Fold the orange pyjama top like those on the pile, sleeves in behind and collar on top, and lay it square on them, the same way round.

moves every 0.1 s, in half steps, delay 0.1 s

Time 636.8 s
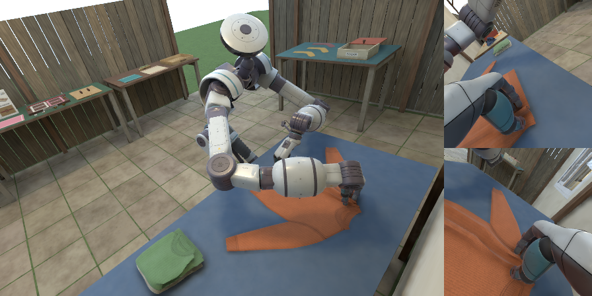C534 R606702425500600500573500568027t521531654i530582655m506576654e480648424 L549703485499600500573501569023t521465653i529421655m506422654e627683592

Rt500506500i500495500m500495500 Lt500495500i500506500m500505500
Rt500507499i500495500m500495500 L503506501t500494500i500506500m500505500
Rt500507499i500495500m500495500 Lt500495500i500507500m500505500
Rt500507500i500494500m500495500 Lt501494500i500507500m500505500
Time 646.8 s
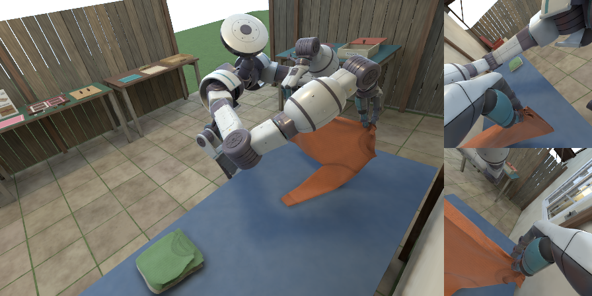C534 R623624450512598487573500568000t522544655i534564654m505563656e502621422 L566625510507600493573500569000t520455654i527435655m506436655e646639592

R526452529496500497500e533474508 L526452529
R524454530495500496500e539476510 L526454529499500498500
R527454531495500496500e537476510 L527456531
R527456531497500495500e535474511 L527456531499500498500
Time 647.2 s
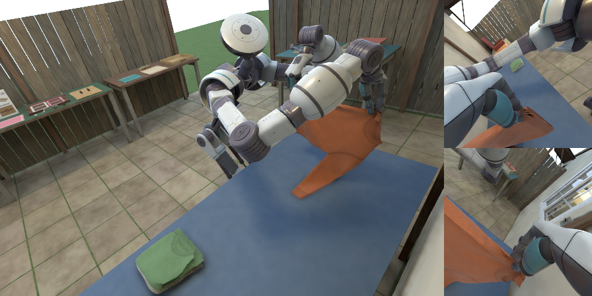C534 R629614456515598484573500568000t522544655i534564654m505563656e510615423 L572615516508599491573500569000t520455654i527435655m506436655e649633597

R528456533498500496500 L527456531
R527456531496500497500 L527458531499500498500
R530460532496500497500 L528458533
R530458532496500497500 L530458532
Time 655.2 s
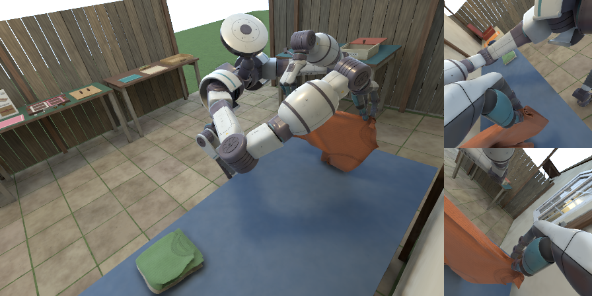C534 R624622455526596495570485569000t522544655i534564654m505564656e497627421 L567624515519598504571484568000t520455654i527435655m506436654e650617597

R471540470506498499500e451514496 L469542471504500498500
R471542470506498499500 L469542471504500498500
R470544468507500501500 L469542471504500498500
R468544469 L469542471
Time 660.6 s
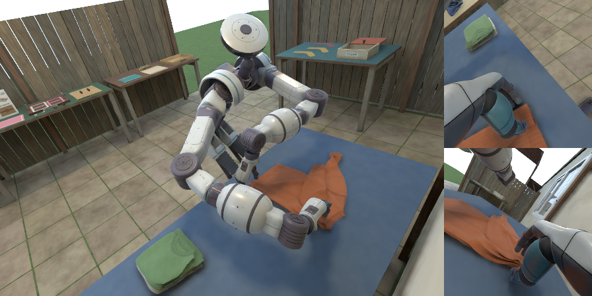C534 R565698399530591529566458562041t522527653i530589654m506589654e445645427 L507699460530591529566458562042t522473653i530411655m506411654e598639529

R499498498 L499498498
R498494496 L499492498
R496488497 L498488496498500501500
R495478496499500503500 L495480496496500502500
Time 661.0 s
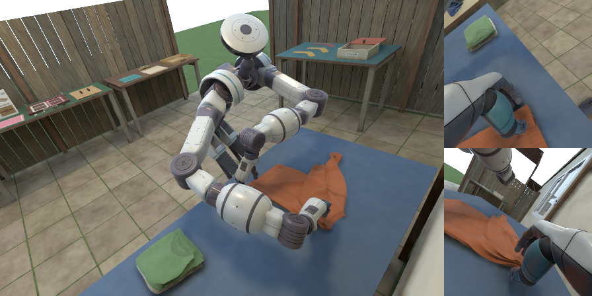C534 R564697398530591529566458562041t522527653i530589654m506589654e445644427 L507698459530591529566458562042t522473653i530411655m506411654e597639529

R493472495497500504500 L495472494497500504500
R492468493496500505500 L493468495497500504500
R492468493 L493468495497500504500
R495466494497500504500 L493468495497500504500
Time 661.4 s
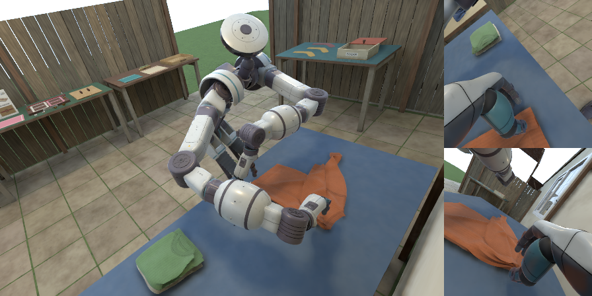C534 R563691397528592526567461563041t522527653i530589654m506589654e444642427 L506692458528592527567461563042t522473653i530411655m506411654e597637529

R495468494497500504500 L495468494497500504500
R494468492497500504500e496480497 L493470495496500502500
R492470493497500504500 L493472495496500502500e501482497
R493476495 L494476496497500504500e503474496
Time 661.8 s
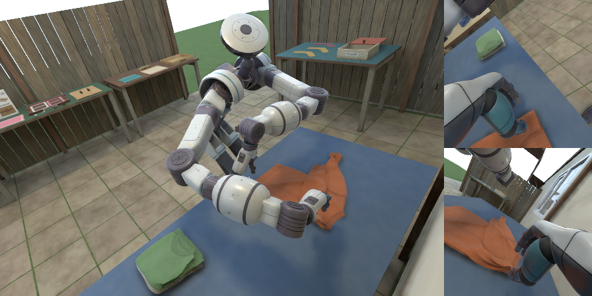C534 R561684395526593525568464564041t522527653i530589654m506589654e443639427 L504685457526593525568464564042t522473653i530411655m506411654e597635528

R496484497498500501500 L496482497e506474499
R499492498 L499492498498500501500e504484500
hold
hold
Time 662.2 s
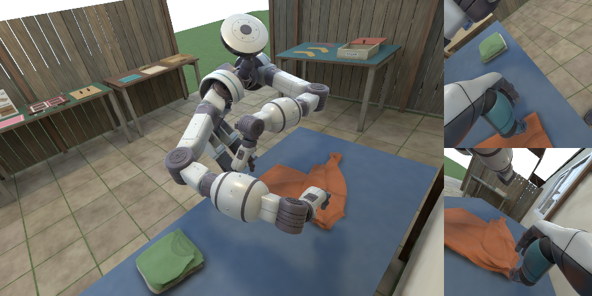C534 R560681395525594524568466564041t522527653i530589654m506589654e442637426 L503682456525594523568466564042t522473653i530411655m506411654e598631528

R499496498 L508496503
R498492496499500503500 L519490506499500503500
R497488495497500504500 L532486510497498504500e536478522
R496484493496500505500 L543482514496498505500e549456529
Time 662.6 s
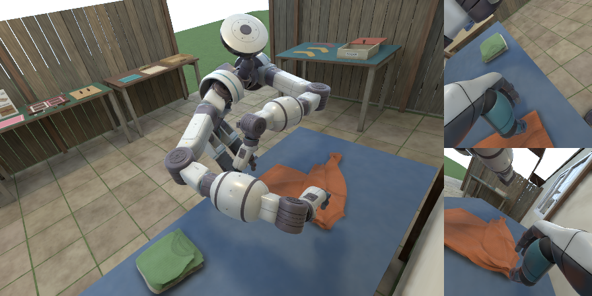C534 R560680394524594523569467564041t522527653i530589654m506589654e442636426 L506681457524594523569467565042t522473653i530411655m506411654e600630529

R493476490494500505500 L555476519494498505500e559468542
R490474489494498505500 L564474524493498508500e568488553
R492474488494498505500 L570476523493498508500e570470558
R494474488495500507500 L572480522493498508500e567466560
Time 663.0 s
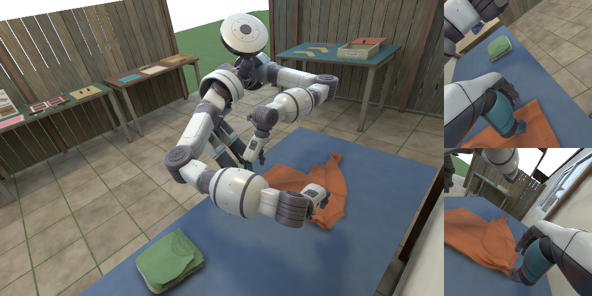C534 R558675392521596519569472566041t522527653i530589654m506589654e443634426 L518676461519596518569474567042t522473653i530411655m506411654e612624538

R492474488493500508500 L570482523493498508500e560486561
R492474488493500508500 L570488523494498510500e558510565
R492476488493500508500 L569492521496498509500
R492476488495500507500 L571494520495498507500
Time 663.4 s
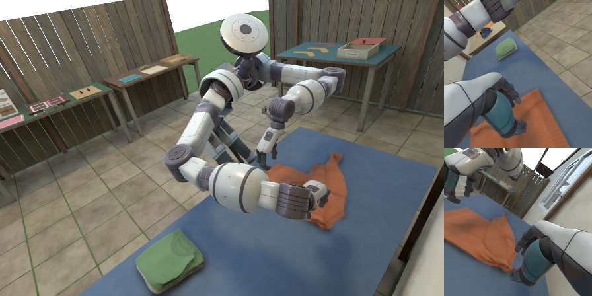C534 R556670389515598515571479567041t522527653i530589654m506589654e443633425 L533673465513598512569482570042t522473653i530411655m506411654e626621551

R492480488495500507500 L569498521494498505500
R492480488494500505500 L568502519496498505500
R492480488496500505500 L568506519496500505500
R492480488496500505500 L569508516497500504500e532516558
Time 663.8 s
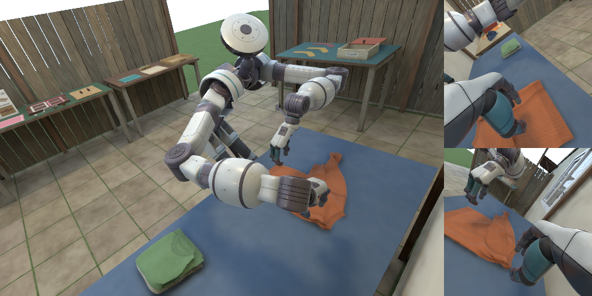C534 R554665387511599510572485568041t522527653i530589654m506589654e445631425 L547673469509599508569488571042t522473653i530411655m506411654e636625565

R494480488496500505500 L569512516497498504500e530512559
R494482488495500507500 L567516517497498504500e528520560
R495482489495500507500 L568520519497498504500e521544559
R495482489494500505500 L569524516497498504500e517544556
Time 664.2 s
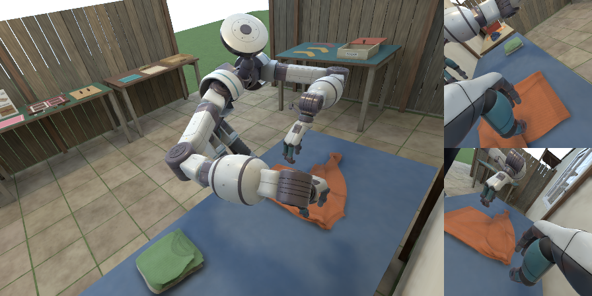C534 R552661384507599507572490568041t522527653i530589654m506589654e446630424 L562676473506600506569492572042t522473653i530411655m506411654e642629578

R495482489496500505500 L569528516497498504500
R492484488496500505500 L569530516497498504500
R495484489496500505500 L568534515496500505500
R495484489494500505500 L566538516496500505500
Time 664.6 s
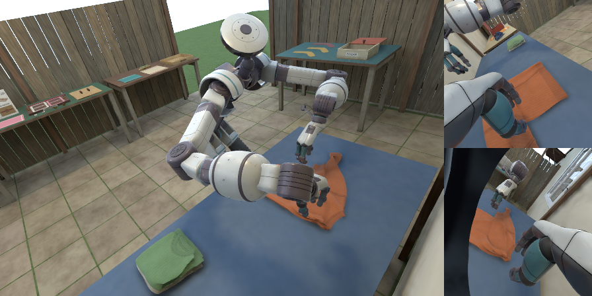C534 R551658381504600504573495568041t522527653i530589654m506589654e448629424 L576681476502600503568496573042t522473653i530411655m506411654e646638590

R495488491496500506500 L558534513496498502500
R496490493497500504500 L546528510498498501500
R497494495497500504500 L532522506
R497496495 L522516504500500500500
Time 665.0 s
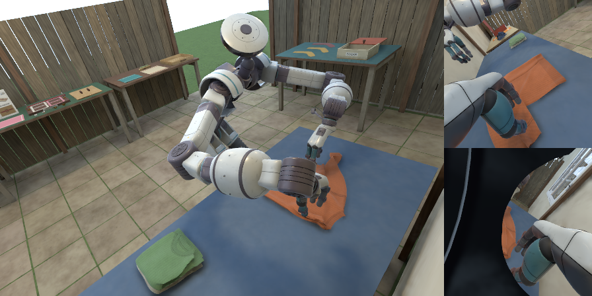C534 R550655379501600501573499568041t522527653i530589654m506589654e449628423 L588688479500600501568500573042t522473653i530411655m506411654e647644600

R499498498 L510508502e503500510
L503502501e503496505
L500500500500500500500e501496502
hold
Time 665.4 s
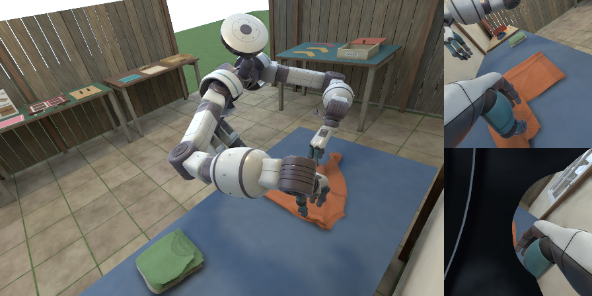C534 R549655379500600500573500568041t522527653i530589654m506589654e450628423 L590690479500600500568500573042t522473653i530411655m506411654e648644601

hold
L500506500
L500512500
L500520500
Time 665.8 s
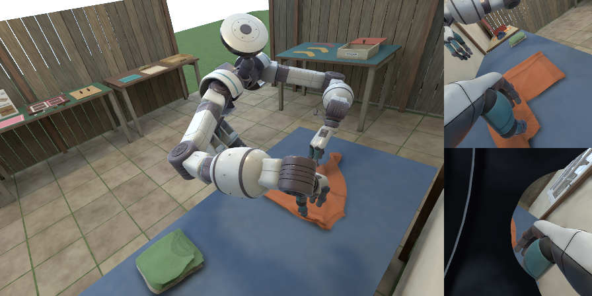C534 R549655379500600500573500568041t522527653i530589654m506589654e450628423 L590691479500600500568500573042t522473653i530411655m506411654e648644602

L500526500
L500530500
L501532502
L501532502
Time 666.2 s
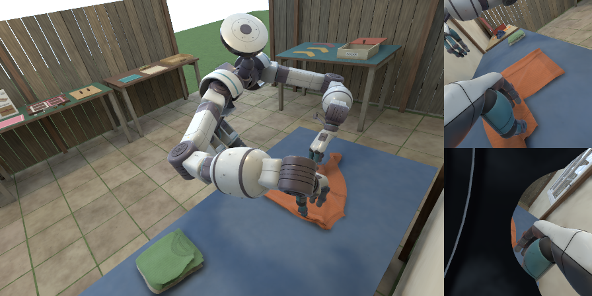C534 R549655379500600500573500568041t522527653i530589654m506589654e450628423 L590696479500600501568500573042t522473653i530411655m506411654e647647602

L501530502
L500522500
L500516500
L500508500
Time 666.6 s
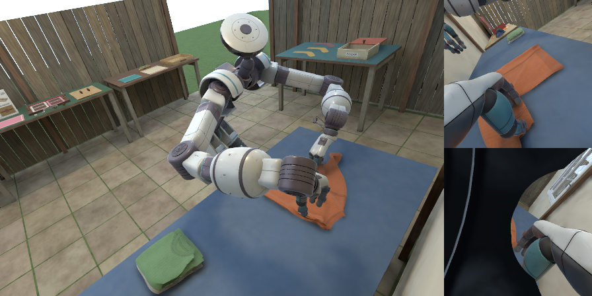C534 R549655379500600500573500568041t522527653i530589654m506589654e450628423 L590702480500600501568500573042t522473653i530411655m506411654e646651603

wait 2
L500500500
L500502500
L500506500
L500506500
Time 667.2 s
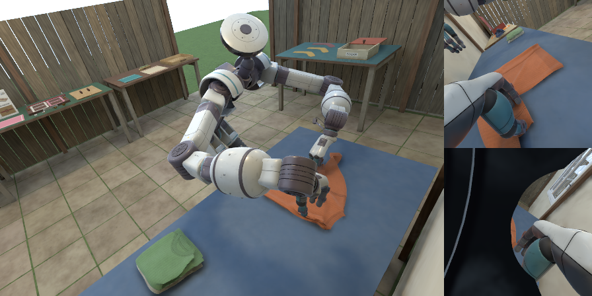C534 R549655379500600500573500568041t522527653i530589654m506589654e450628423 L590703480500600500568500573041t522473653i530411655m506411654e646652603

L500506500
L500508500
hold
L500506500
hold
Lt499499500
hold
Li499500500
hold
Lt500498500i500502500m500501500
Lt500495500i500505500m500505500
hold
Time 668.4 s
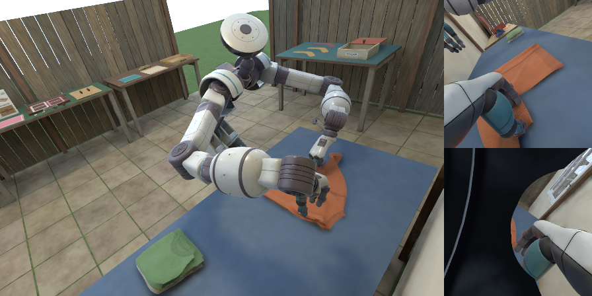C534 R549655379500600500573500568041t522527653i530589654m506589654e450628423 L590703480500600500568500573041t521473653i529412655m506411654e646652603

Li500505500m500504500
Lt500496500i500505500m500505500
Lt500496500i500505500
Lt500496500i500505500m500505500
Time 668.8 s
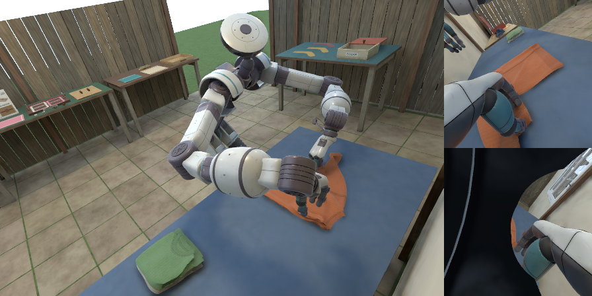C534 R549655379500600500573500568041t522527653i530589654m506589654e450628423 L590703480500600500568500573032t521469653i530417655m506416654e646652603

Lt500495500i500505500m500505500
Lt500495500i500505500m500505500
Lt500495500i500506500m500505500
Lt500495500i500506500m500505500
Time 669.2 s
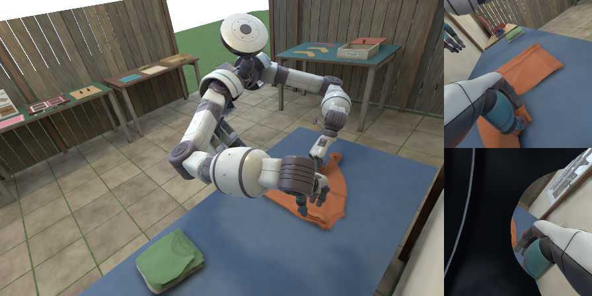C534 R549655379500600500573500568041t522527653i530589654m506589654e450628423 L590703480500600500568500573022t521465653i529423655m506422654e646652603

Lt500495500i500506500m500505500
Lt501495500i500506500m500505500
Lt501494500i500507500m500505500
Lt500494500i500507500m500505500
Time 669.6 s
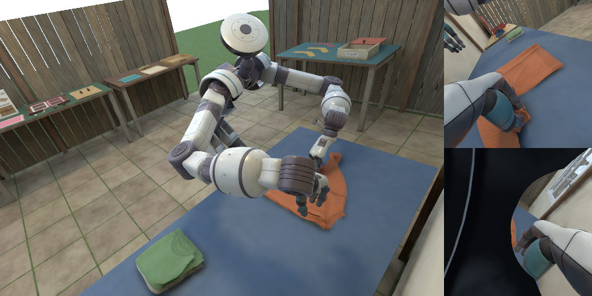C534 R549655379500600500573500568041t522527653i530589654m506589654e450628423 L590703479500600500568500573011t521460654i529429655m506428655e646652603

Lt500494500i500507499m500505500
Lt500494500i500507499m500505500
Lt500494500m500505500
Lt500498499m500506500
